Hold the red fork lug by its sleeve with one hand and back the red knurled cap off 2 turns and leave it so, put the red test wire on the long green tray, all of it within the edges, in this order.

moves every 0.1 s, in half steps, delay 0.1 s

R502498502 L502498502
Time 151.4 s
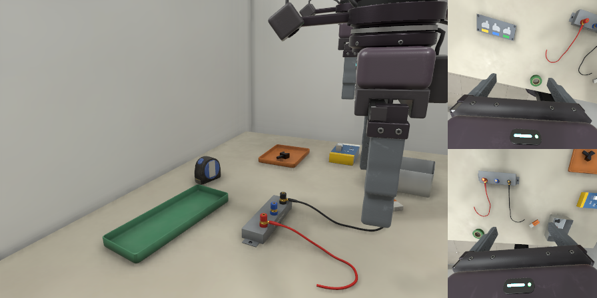C518 R563528409500600500537500593110e651498412 L537537321500600500537499593110e571445260

B502503499
B508512495
B515524489
B522534485
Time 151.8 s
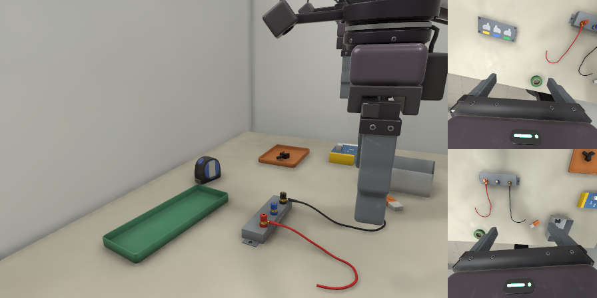C518 R562527408500600500538500592110e649498411 L534536321500600500539500592110e568445259

B527542482
B530547480
B531548478
B530546479
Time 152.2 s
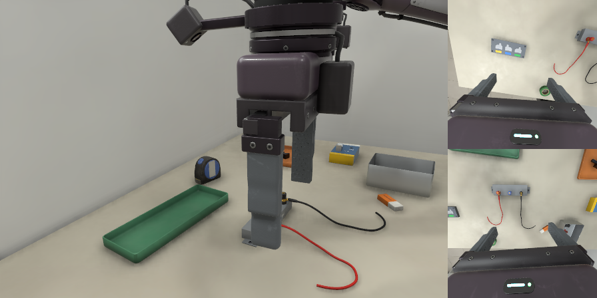C518 R544528400500600500543500590110e634498399 L512537315501600500544499590110e546445253

B527541482
B522533485
B515523490
B507511495
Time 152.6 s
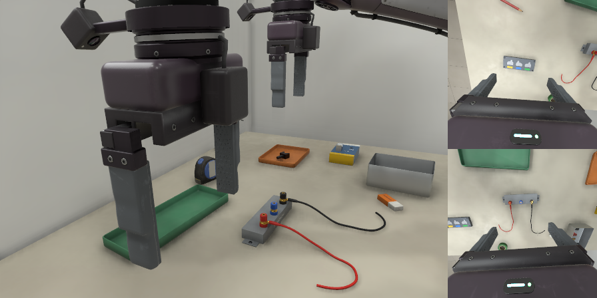C518 R530528395501600500548500588110e619498388 L494537311501600501548499588110e522445247

hold
hold
hold
hold
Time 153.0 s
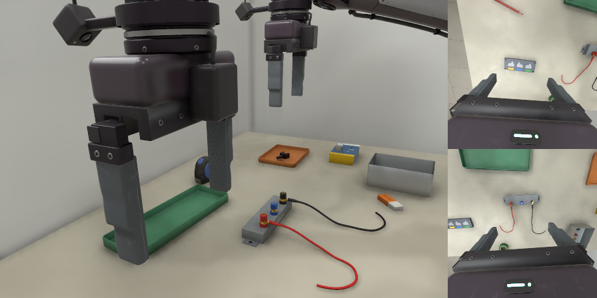C518 R531527395500600500549500587110e618498387 L494537311500600500549500587110e519445246

hold
hold
hold
hold
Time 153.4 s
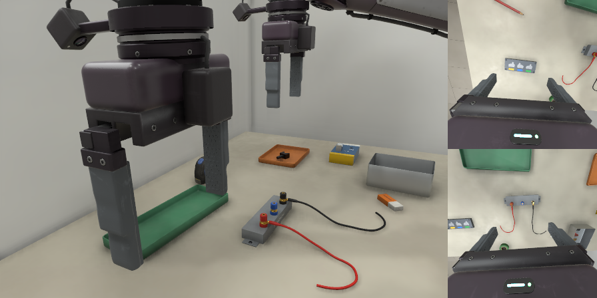C518 R529528394500600500548500587110e617498387 L492537311501600500549499587110e519445246

R508498500501500502460 L507496502500500500460
R514500490506498505460 L504498501500500500460
R523502478512498511460 L500498500500500500460
R532506467517496516500 L502498499500500500460
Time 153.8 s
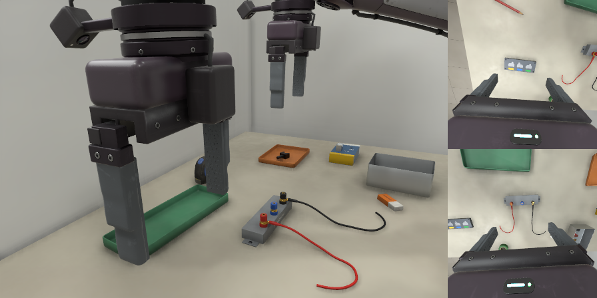C518 R531528393498600503548498588110e619498387 L493537311501600500549499587097e519445246

R540506461521494521500 L505498503501500502460
R542510460522490525460 L510500512502498506460
R538512466518488526460 L513500523502496508460
R530514474516486526460 L521500533505494511466
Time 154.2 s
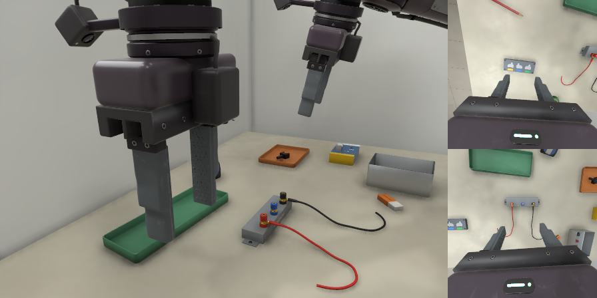C518 R538529385483597517544492589073e632498402 L493537312499600501548499588053e519445246

R523518480514482525462 L523502543508494514500
R515520489509478524500 L528502550509492516500
R510520497506474521500 L529498556510492520500
R502520506503472518500 L531498560512492519500
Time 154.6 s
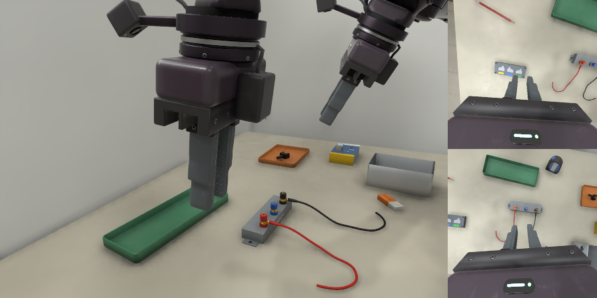C518 R544534380460589524532489594020e632488427 L499538322487599507543499590019e519448247

R495518512501470516500 L531496562512494519500
R489518518499466511500 L532496564510496520500
R483516520497466505500 L529496562511496522500
R479514521496466501500e526490511 L529494562511500522500e492526536
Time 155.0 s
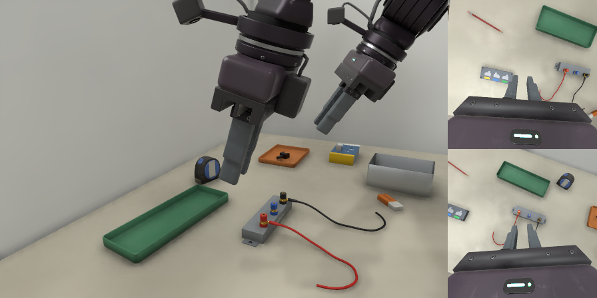C518 R542538384447584513510491599020e629475442 L505537336472595514539498592019e518453252

R476508524495466497500e512492507 L529494562511502522500e491526540
R474504525495470491500 L526494565511504522500e496526541
R471502521495474485500 L527496563508504520500e496528543
R468498518496476480500 L527494561508506520500e493518546
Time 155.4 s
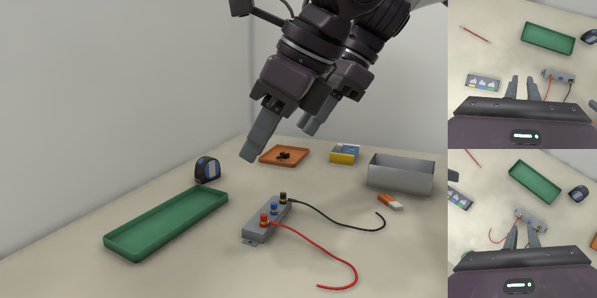C518 R536540389449586497485494599020e632474444 L511537350457588522541497591019e517459260

R469494514499482477500 L529494560508506520500e484506551
R469486507503488474500 L530492558509508522500e478494559
R469480501503494470500 L529490556508508520500e473484569
R469476495503502468500e381482467 L528490550508506519500e473482575
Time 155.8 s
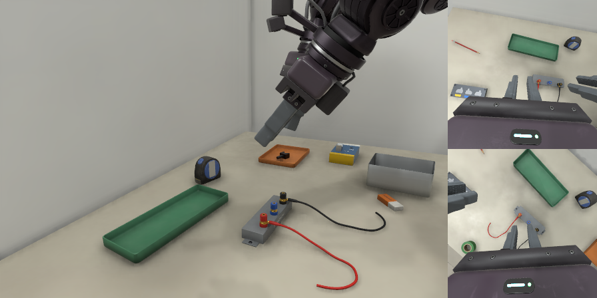C518 R528538391466594491473499596020e618476440 L517536364445578529546499589019e514462271

R471474488505508469500e373446482 L528490546509506516500e479478575
R476474484506514473500e375412494 L529492539508506514500
R481472487505518475500e391400493 L525492534507506515500
R486476488504520480500e416416484 L523490528505506511500
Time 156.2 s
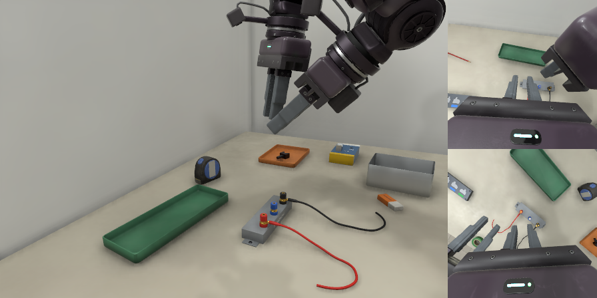C518 R523534389485599495479502598020e592465436 L521534373438570535549500587019e510458287

R490480486504520484500e437436477 L522490525505504509500
R494484487503516489500e456454480 L520492519505502509500
R495488491502512493500e470466484 L517494516504502507500
R498492494501510496500e477474486 L512496511503502503500
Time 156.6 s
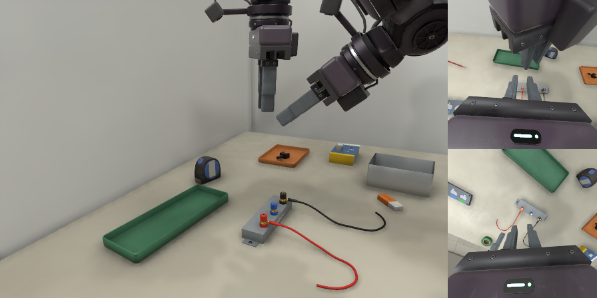C518 R519529386497600499494500600020e578450432 L526532379433563540552500585019e510456298

R498494494501506496500 L509496508502502501500
L506498505
hold
hold
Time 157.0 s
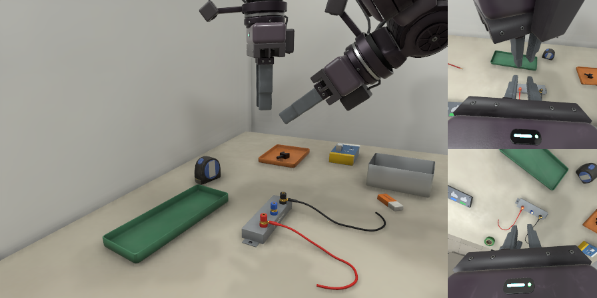C518 R519529386500600500498500600020e574447430 L527532380433562542553500585019e510455301

hold
L502498499
hold
R504496499 L504498499
hold
R504498499
L502498499
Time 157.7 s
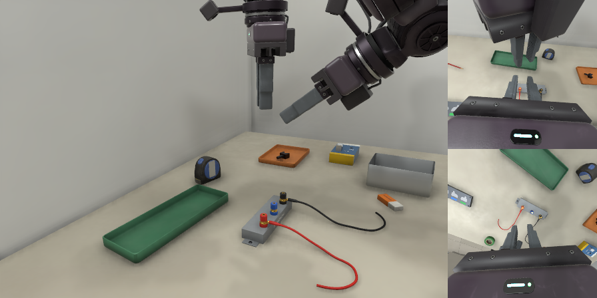C518 R519528385500600500498500600020e575447430 L528532380433562542553500585019e510456301

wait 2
R502506499e498504501 L502504499e500506500
R502516499e498516501 L502516499e500516500
R502528501e500530500 L502530499e500530500
R502540499e499540498 L502540499e499536502
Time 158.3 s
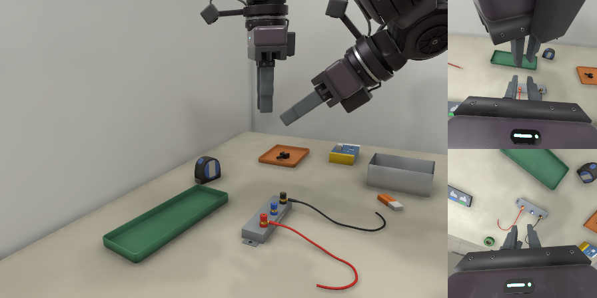C518 R519530385500600500498500600020e575448431 L528534380433562542553500585019e510457301

R502548499e499544496 L502548499e500536506
R504544499e499540498 L502544499e499536504
R504538499e499538498 L502538499e499538502
R502536499e499538498 L501536498e500538500
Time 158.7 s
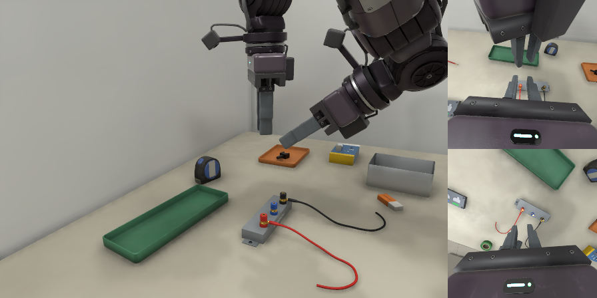C518 R519540386500600500498500600020e575457430 L527544380433562542553500585019e510466302

R502534499e498538499 L501536498e499538498
R502536499e498538499 L502536499e499538498
R501538498e499540498 L502538499e500538500
R502536499e499540498 L502536499e499538498
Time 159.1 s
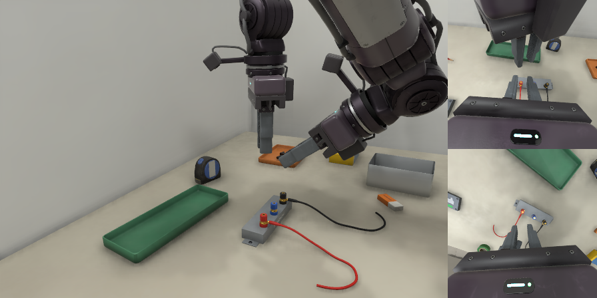C518 R519548386500600500498500600020e575466430 L527551380433562542553500585019e510474302

R502536499e498538499 L502536499e499538498
R502538499e498538499 L502540499e500538500
R502538499e499538498 L502538499e500538500
R502536499e500538500 L502534499e499536498
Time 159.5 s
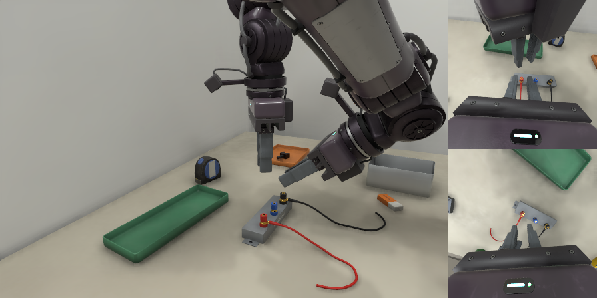C518 R519558385500600500498500600020e575475430 L528561380433562542553500585019e510483302

R504534499e500538500 L502534499e499536498
R504534499e499536498 L502536499e499536498
R502530499e498534501 L502530499e499538496
R502518499e498528501 L501518498e498534492
